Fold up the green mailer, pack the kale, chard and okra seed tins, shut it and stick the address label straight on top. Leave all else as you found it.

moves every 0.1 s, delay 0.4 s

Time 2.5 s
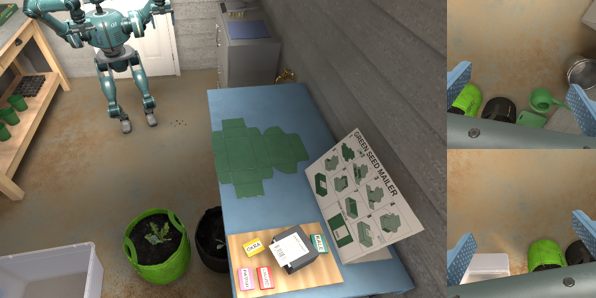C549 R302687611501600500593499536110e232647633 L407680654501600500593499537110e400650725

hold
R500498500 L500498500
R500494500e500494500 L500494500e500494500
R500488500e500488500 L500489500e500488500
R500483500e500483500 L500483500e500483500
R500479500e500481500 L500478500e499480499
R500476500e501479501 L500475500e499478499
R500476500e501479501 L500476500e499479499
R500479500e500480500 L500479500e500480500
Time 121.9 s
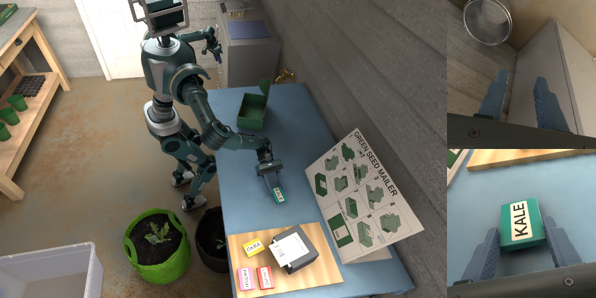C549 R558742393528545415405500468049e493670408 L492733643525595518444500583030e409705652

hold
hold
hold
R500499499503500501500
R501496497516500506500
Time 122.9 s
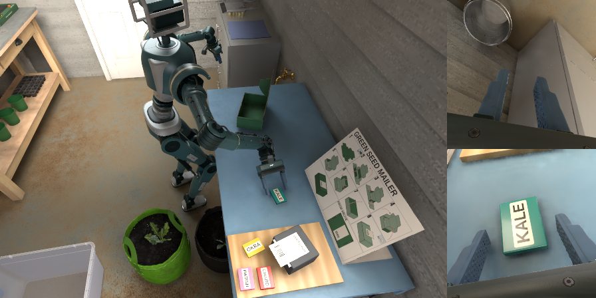C549 R558742392526555421405499469076e489669407 L492733643525595518444500583030e409705652

R502502498535499511500e521506505
R501501499531499510500
R501503499525499508500
R501509499515500505500
R500510499507500503460
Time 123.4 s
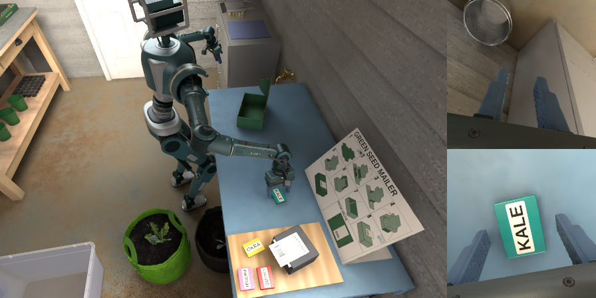C549 R559742389505599484405499468076e482671405 L492734643525595518444500583030e409705652

R499506500502500501460
R499502500500500500460
R500500500500500500460
R500500499500500500460
R500500500500500500490
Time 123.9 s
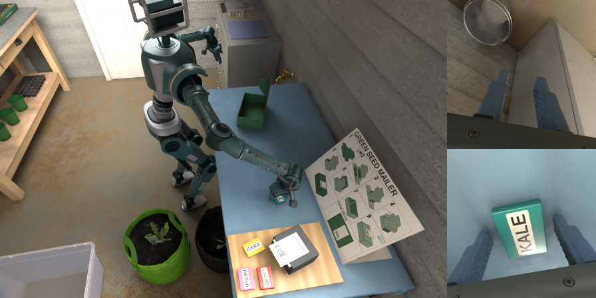C549 R559745389494598517406500467066e496672409 L492733643525595518444500583030e410705653

R500500500500500500490
R500500500500500500490
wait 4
R501480498
R500461500499502500500
R494463515498509501500
R488474533498517501500
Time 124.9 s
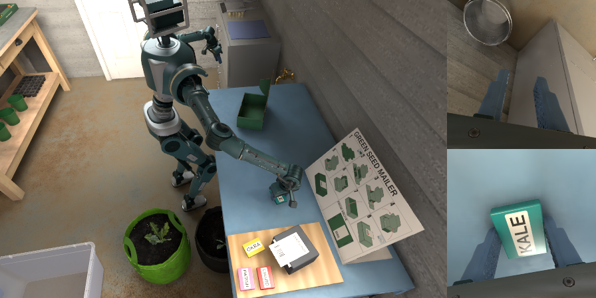C549 R559745389494598517406500467049e496672409 L492733643525595518444500583030e410705653

R483483548497523501500e464503490
R479488557497527502500e465504493
R477490560497528502500e472501495
R478491560497529501500e480500498
R478491560497529502500e486501498
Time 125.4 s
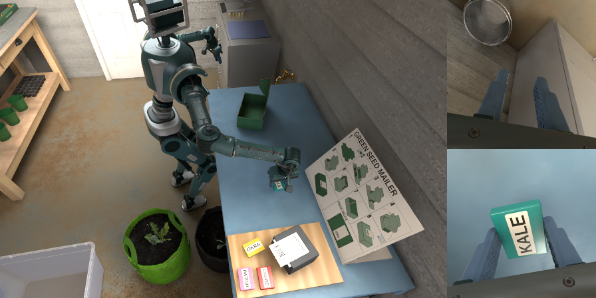C549 R556730398497599515401499484049e487672406 L492733643525595518444500583030e410705653

R478491561498529502500e494499499
R477492562497529502500e503500500
R477490561497529502500
R477491560497529502500
R478492560498529501500
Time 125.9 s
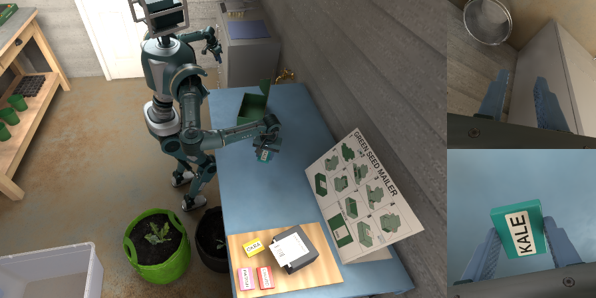C549 R545725431501600508407498537049e473672404 L492734643525595518444500583030e410705653

R483493562498529500500
R490495562499529499500
R499498564501529497500
R505500564502529495500
R509500565502529494500
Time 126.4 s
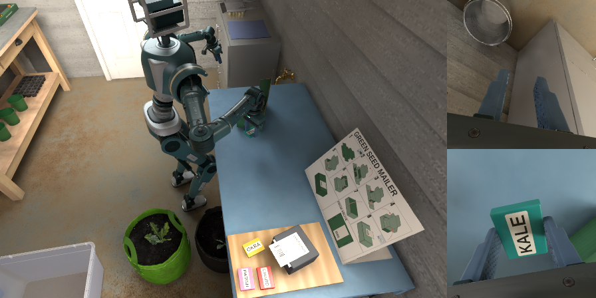C549 R533720464502600501440500580049e481671405 L492733643525595518444500583030e409705652

R511501564502529493500e563495555 Le500501500
R511504561502527493500
R510508553502524494500
R508522534501516496500
R507536515501507498500
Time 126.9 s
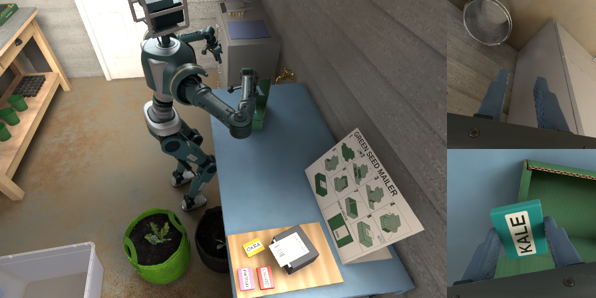C549 R534719499510600499491502600049e516669422 L492733643525595518444500583030e410705652

R507544504
R506545500
R503536499e500510501
R501524500500500500513e500507500
R501511500e500504500
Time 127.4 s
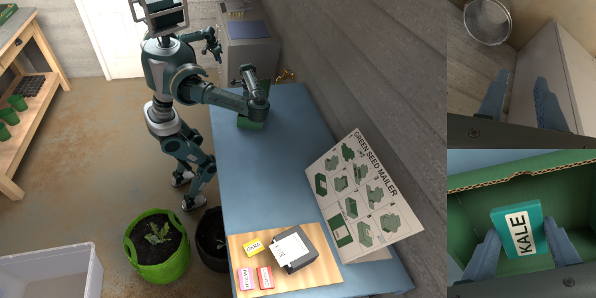C549 R539731518517598496522500598049e535672445 L492733643525595518444500583030e410705653

hold
hold
hold
hold
R498477500
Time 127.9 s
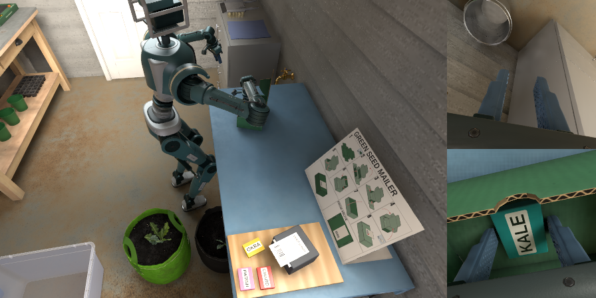C549 R540745518517598496522500598062e535678446 L492733643525595518444500583030e409705652

R496455500
R493449497500498501500
R491454491500495502506
R485465477500488504500
R481477467500483506500
R486489476500488504500
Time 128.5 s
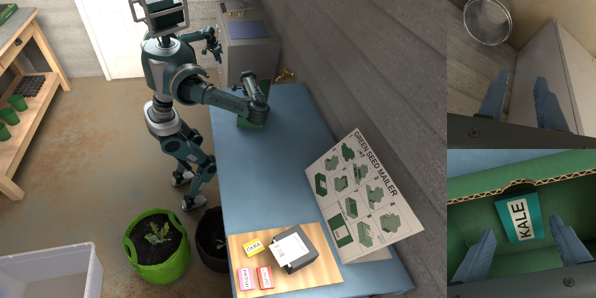C549 R540738518517598496522500598062e535674445 L492733643525595518444500583030e410705652

hold
R500500500499499501500
hold
R500500500500500500500
hold
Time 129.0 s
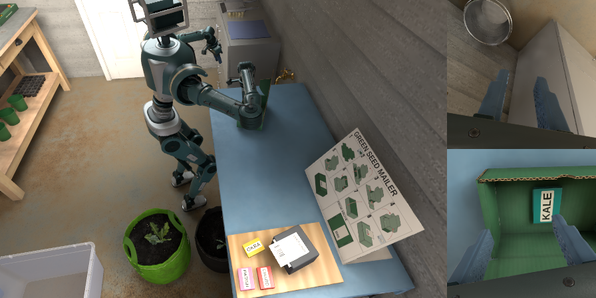C549 R532718507511599500503499600068e526668432 L492733642525595518444500583030e410705652

R500501500
hold
hold
B500500499
B500500492
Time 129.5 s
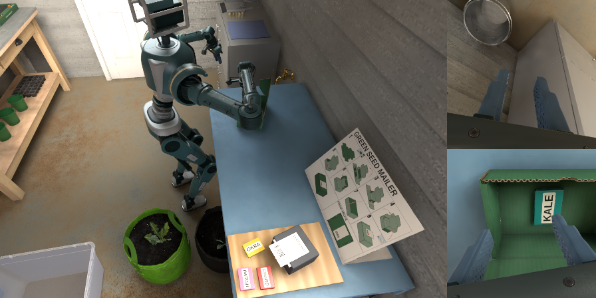C549 R532718507511599500502500600068e526668432 L492733643525595518444500583030e410705652

B500500478
B500500462
B500500449
B500500439
B500500433
B500500431
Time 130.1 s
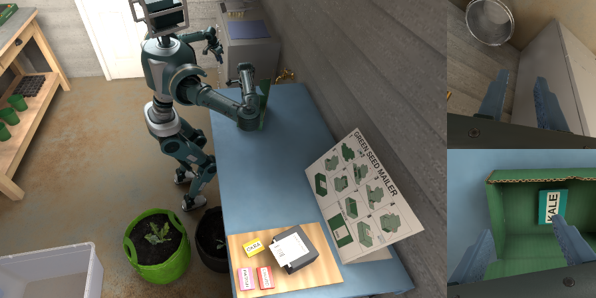C549 R532718505511599499504500600068e524669429 L494733642526595517445500584030e413705653

B500500432
B500500437
B500500447
B500500459
B500500473
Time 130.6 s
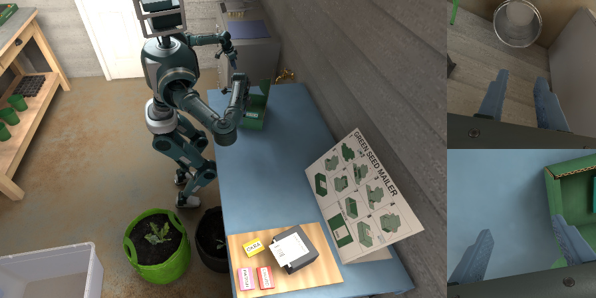C549 R523718481510599497528500596068e498669410 L520733622529595510467500594030e443705653

B500500488
hold
hold
hold
hold
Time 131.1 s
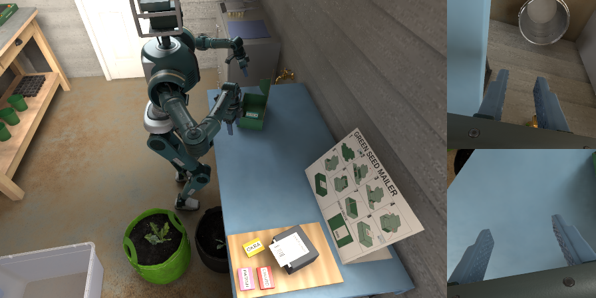C549 R514718465509599495544500590068e476669399 L535733605530595505484499599030e466705648

R498497478496481503500
R496495455492462507500
R495494446491456509500
R495493447490455509500
R496493447490455508500
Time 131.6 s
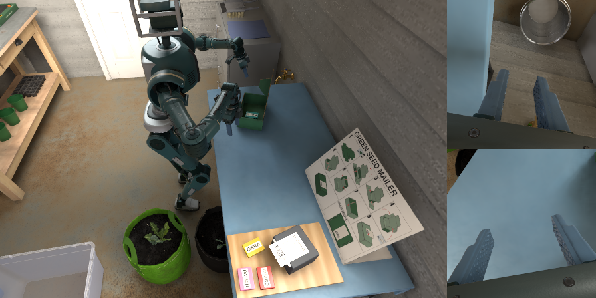C549 R513718464509599495545500589068e475669399 L536733604530595505485500599030e467705648

R497493446490455508500
R497494446490455509500
R498496446490455509500
R500497446490456508500
R501497445490455508500
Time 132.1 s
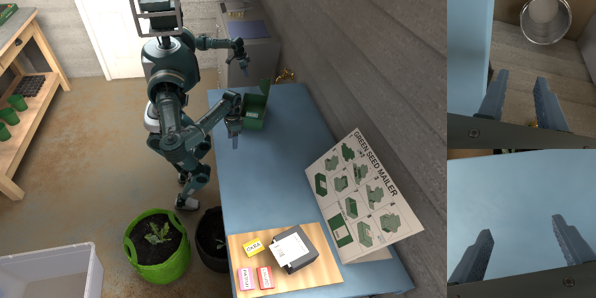C549 R511715437504599484467517593068e456669393 L536733604530595505485500599030e467705648

R502498446490455508500e470504502 Le500500500
R503500446490455508500
R503500445490456508500
R503501445490458507500
R506503445489465504500
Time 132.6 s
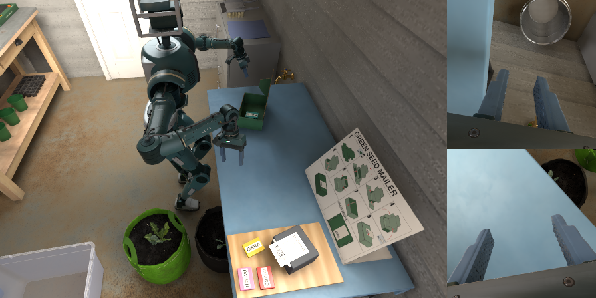C549 R510712407508595471407518533068e438669392 L536733604530595505485500599030e467705648

R509507445488474501503e489500501
R512511446487485497500e495502500
R515514446487493493500e500501499
R516516445487497491500e504500498
R517516446487498490500e508500497
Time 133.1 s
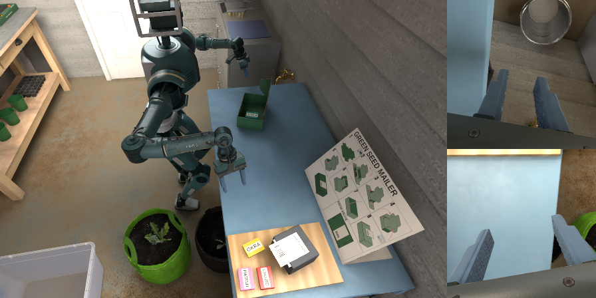C549 R512713376522591465411504456068e425670394 L536733604530595505485500599030e467705648

R517516446486499490500e512501497
R516515446486499490500e517502497 Le501501499
R516516446487499489500
R515515451488499490500
R510509470492499494500
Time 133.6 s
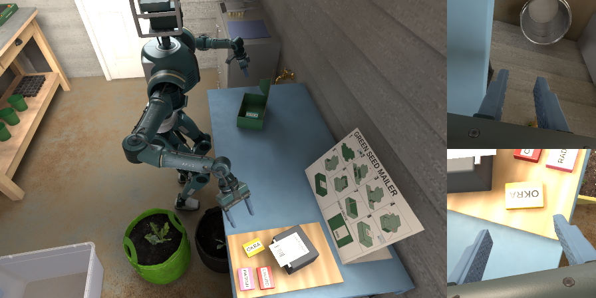C549 R519721346537577449419500442071e426670393 L536733604530595505485500599030e467705648

hold
hold
hold
hold
hold
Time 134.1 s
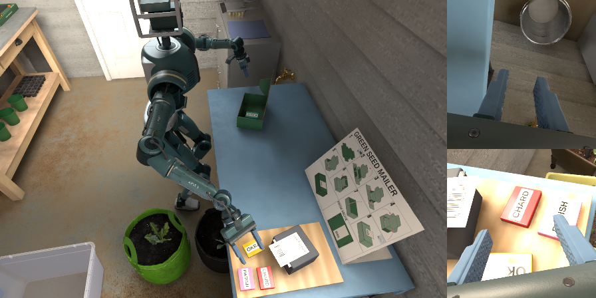C549 R525728321548559435419499441071e437671392 L536733603530595505485500599030e467705648

R502500500
R502501500
hold
hold
hold
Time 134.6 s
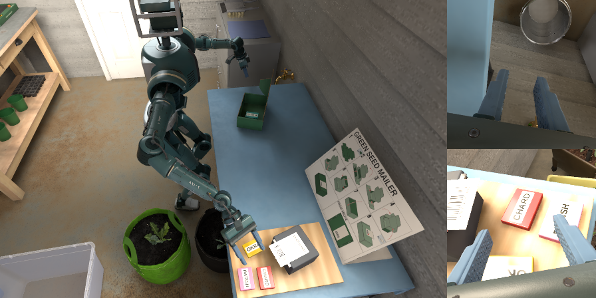C549 R526728320549557434420500440071e438671392 L536733604530595505485500599030e467705648

R506508496498500498497
R512515492497499497497
R513516491497499498500
R510513490
R509510489
R508509490
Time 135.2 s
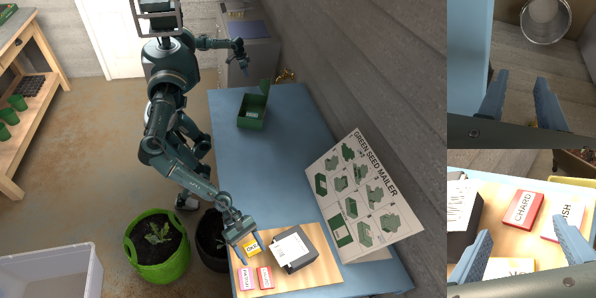C549 R527729320549556433420500441068e440672392 L536733604530595505485500599030e467705648

R505505494
hold
hold
hold
hold
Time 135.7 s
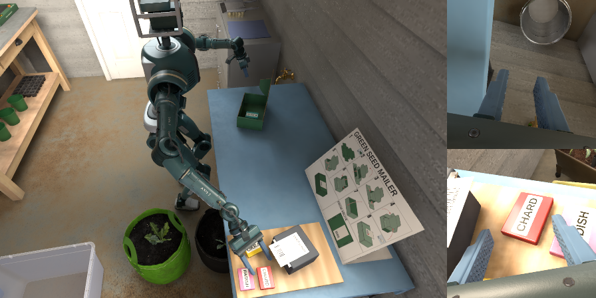C549 R533736314551553432420500440068e451674392 L536733604530595505485500599030e467705648

hold
R499500500
hold
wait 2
R502502497
R505504495
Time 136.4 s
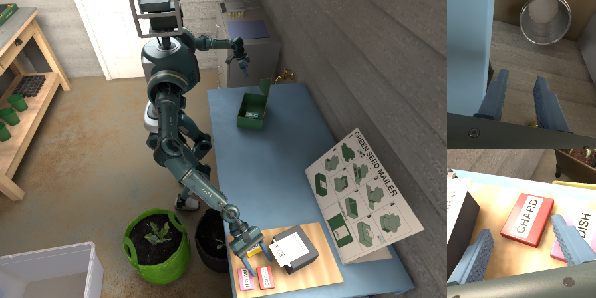C549 R533736313551553432420500440068e452674392 L536733604530595505485500599030e467705648

R506505495e514500502
R505505494
R505507494501500500500
R504508495
R503509497
hold
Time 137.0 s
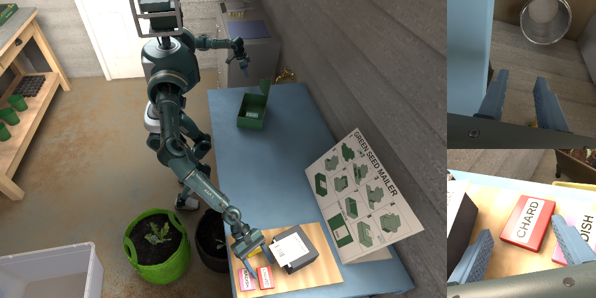C549 R535737312551553432420499440068e456675393 L536733604530595505485500599030e467705648

hold
hold
hold
R499508500
hold
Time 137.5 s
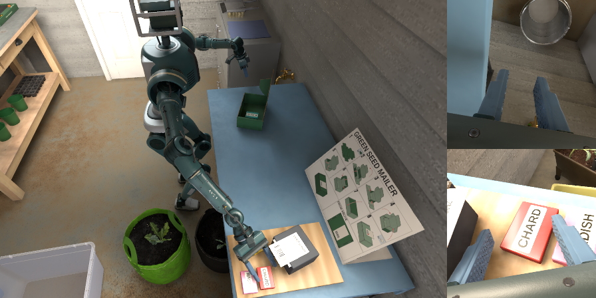C549 R537737310551552431420499440068e461676394 L536734604530595505485500599030e467705648

hold
hold
hold
R498500503
R495499505
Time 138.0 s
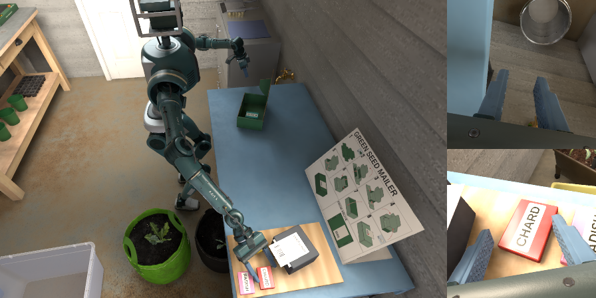C549 R536739309550553432420499440068e461676394 L536733603530595505485500599030e467705648

R494498505
R495498505
R495499505
R495498504
R497495502
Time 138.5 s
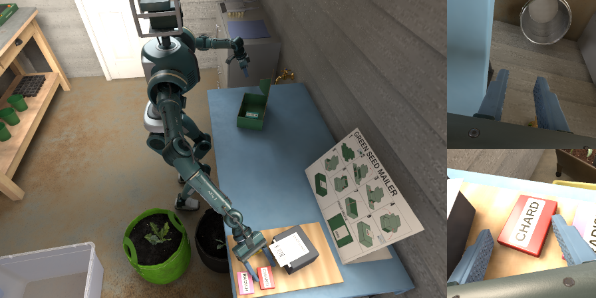C549 R536739310551553432420500440068e459675394 L536733604530595505485500599030e467705648

R500493501
R501494498
R503496496
R505499495
R505501494
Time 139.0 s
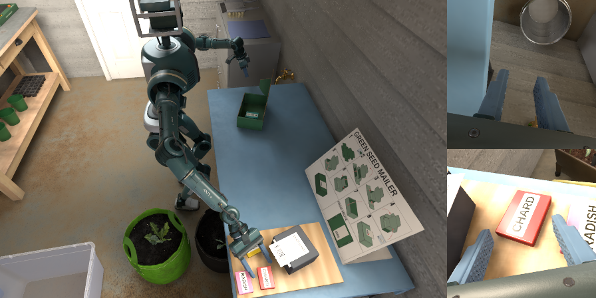C549 R533738313551553432420500440068e454674393 L536733604530595505485500599030e467705648

R504501496
hold
R500500500
hold
R500501500
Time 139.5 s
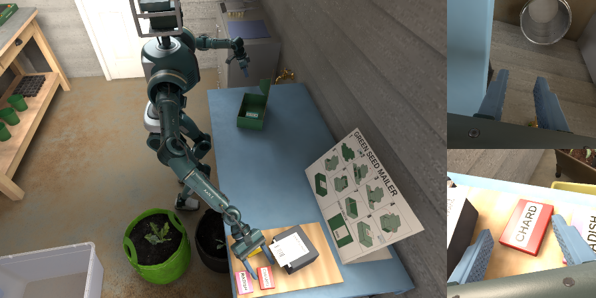C549 R534736311551553432420500440068e456674393 L536733604530595505485500599030e467705648

R501503499
R502504498
R502505498
R502506498
R502506498
R502505498
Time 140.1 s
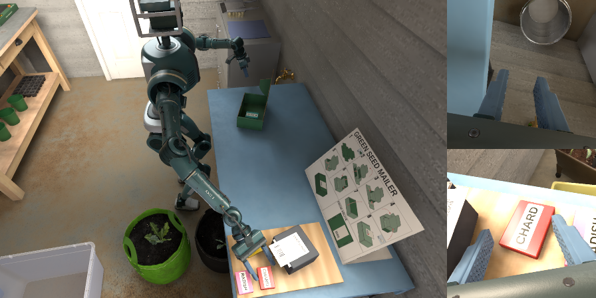C549 R535736310551553432420500440068e458675393 L536733604530595505485500599030e467705648

hold
R500501500
hold
hold
R500500500500500500460
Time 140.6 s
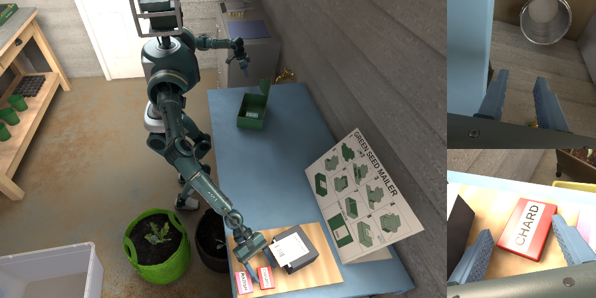C549 R537739309551553432420500440068e461676394 L536733604530595505485500599030e467705648

R500500500500500500460
R500500500500500500460
R500500500500500500490
R500500500500500500490
R500500500500500500490
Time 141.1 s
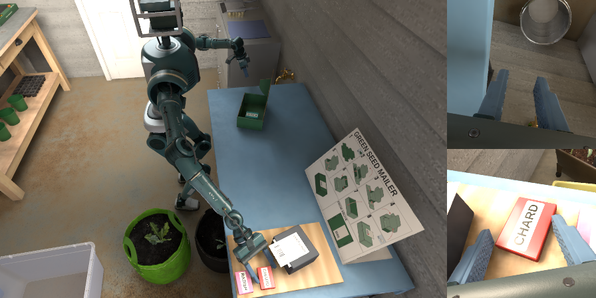C549 R537739309551553432420500440064e462677394 L536733604530595505485500599030e467705648

R500500500500500500490
hold
hold
hold
R496495505
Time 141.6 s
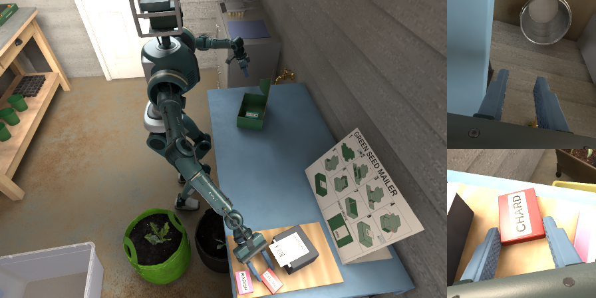C549 R537739309551553432420500440049e462676394 L536733604530595505485500599030e467705648

R491489511
R487484517
R484483522
R482482528
R481482534
R485487543499501500500
R491494549500502500500
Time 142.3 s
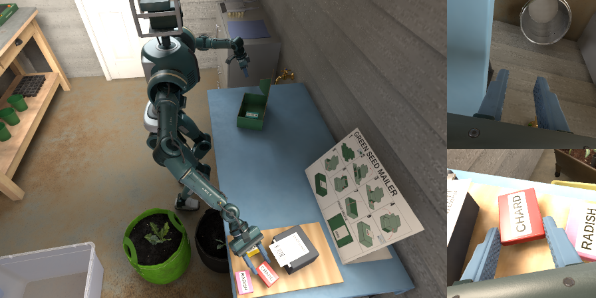C549 R532735315551553432420500440049e452674392 L536733604530595505485500599030e467705648

R495499554500503500500e481501504
R495501556500503500500e487502503
R496502556500503500500e494501502
R497503555501503500500e501502501
R499507554
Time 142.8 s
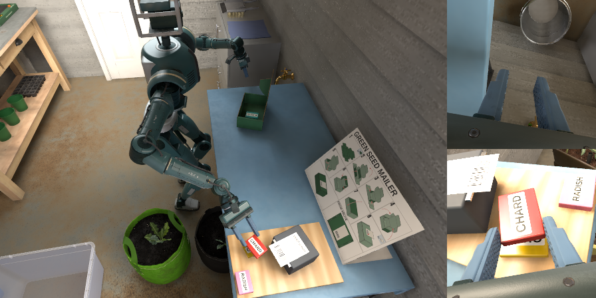C549 R524728337549553431419500442049e431671393 L536733604530595505485500599030e467705648

R502511551500501500500
R504516549500501501500
R507518546
R507519543
R506518537
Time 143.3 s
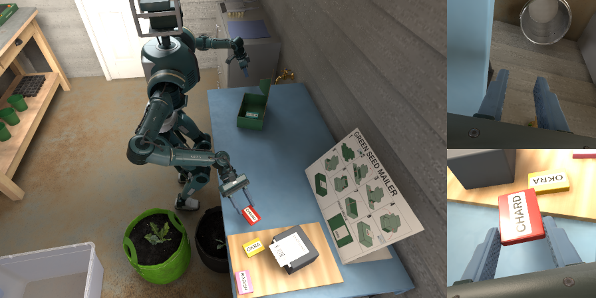C549 R523730367546553429416500446049e429672393 L536733604530595505485500599030e467705648

R503518522
R501516507
R500509500
hold
hold
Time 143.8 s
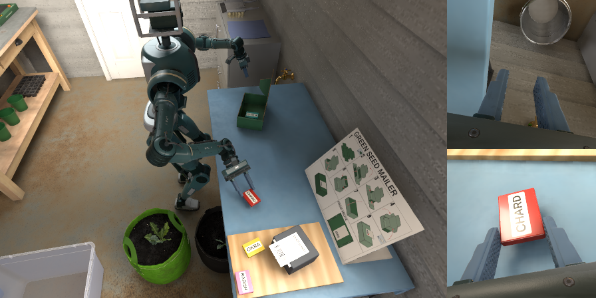C549 R526738389546553428416500446049e446673392 L536733604530595505485500599030e467705648

R500501500
R500502500500500500527
hold
hold
hold
hold
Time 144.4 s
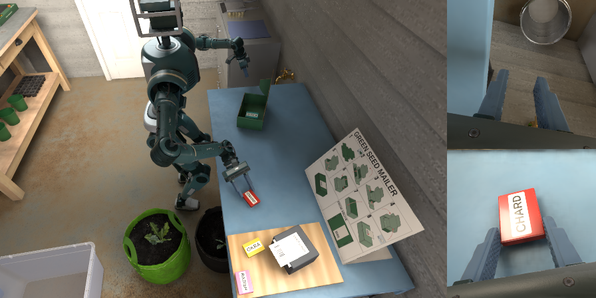C549 R526743390545553428416500446050e450674392 L536733604530595505485500599030e467705648

hold
R500499500502500501500
R501497497513500509500
R502494494524500517500
R503494494530500519500
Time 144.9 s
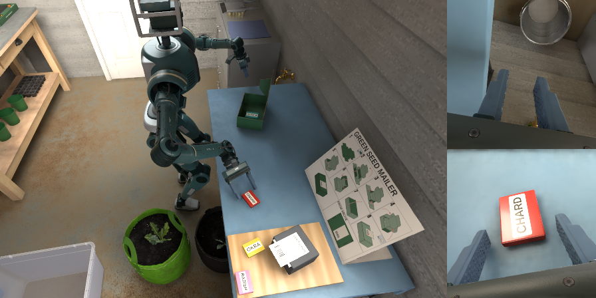C549 R526743390545553428416499446076e450674392 L536733604530595505485500599030e467705648

R504499495532499520500
R503502495533499521500
R503503497532499521500
R502502498531499520500
R502503498528499518500
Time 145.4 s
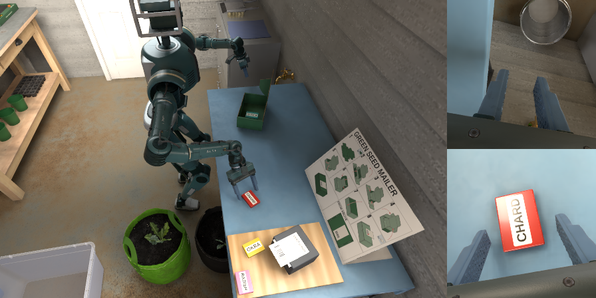C549 R527741388528584454416499446076e444672392 L536733604530595505485500599030e467705648

R502508498520500512500e533498506 Le500500500
R502511499512500507460
R501506499505500503460
R499503500501500501460
hold
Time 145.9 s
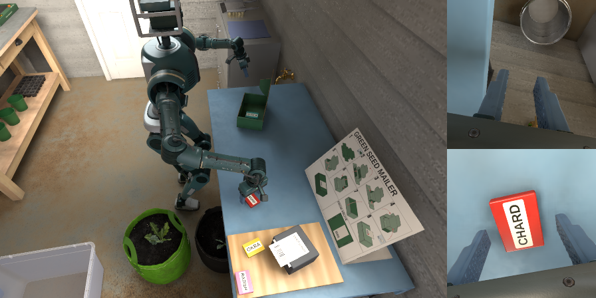C549 R529742386497600504417499445076e457671393 L536733604530595505485500599030e467705648

hold
R500500499500500500460
R500500500500500500460
R500500500500500500460
R500500500500500500490
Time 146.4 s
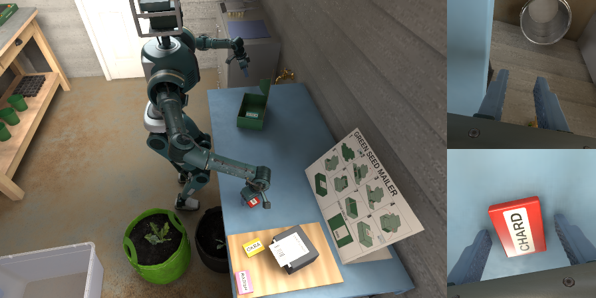C549 R529745386491599514417500445068e464671395 L536733604530595505485500599030e467705648

R500500500500500500490
R500500500500500500490
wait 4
R501479498
R501460501500502500500
R501462519500511500500
R501475541500521501500
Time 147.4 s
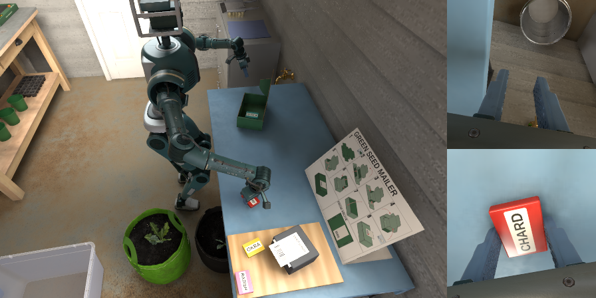C549 R529745386491599515417500445049e464671395 L536733604530595505485500599030e467705648

R501483556500528501500
R501488564500532500500
R501490567500534500500
R501490567501535500500
R501490568501535500500
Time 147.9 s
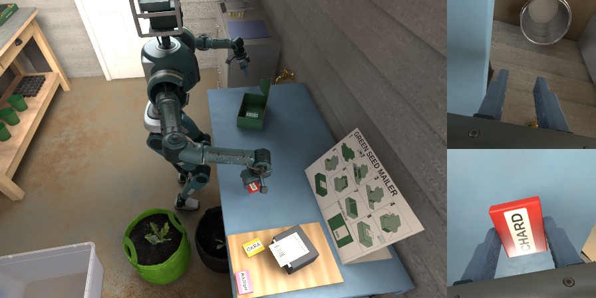C549 R530731394493599516409500460049e459669394 L536733604530595505485500599030e467705648

R501490568501534500500e517493505
R501490567501534500500e527489508
R501490567501534500500
R501491566501534500500
R503492566501535500500
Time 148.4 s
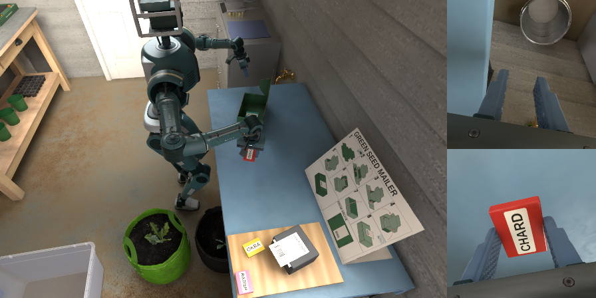C549 R530724434505599516404501528049e458669393 L536733604530595505485500599030e467705648

R505495567501535500500e556483533
R507498565501534500500e557482542
R510499565500534500500e557485551
R511500565501534500500e553489560
R511501565501534499500e545491563
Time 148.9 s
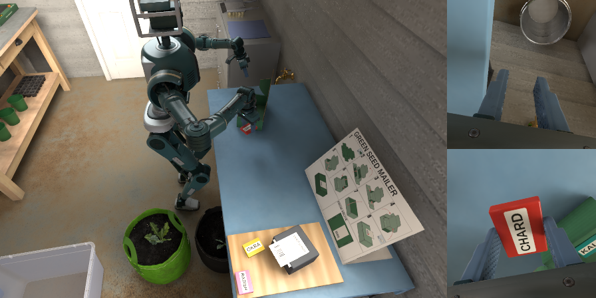C549 R531719467514599511436501577049e479663401 L536733603530595505485500599030e467705648

R511503561501532499500e537496566
R510514546501525500500e525503551
R509527529501516500500
R509539512501508500500
R508544502
